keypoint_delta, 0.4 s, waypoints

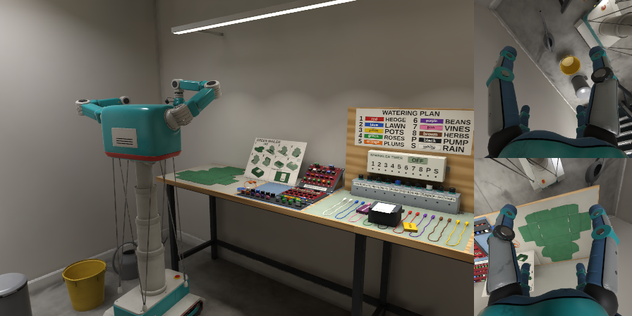R -378 165 2240, 1 100 0, 15 0 99, 126, tips 0 -73 123, 72 0 123, 0 72 123, -72 0 123. L -813 269 2477, 0 100 0, 87 0 -50, 126, tips 0 73 123, 73 0 123, 0 -73 123, -73 0 123. Base. Camera 1454, 0 20 98, 100 2 0

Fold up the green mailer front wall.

R500500500 L499500499501500500501500500 B511505417
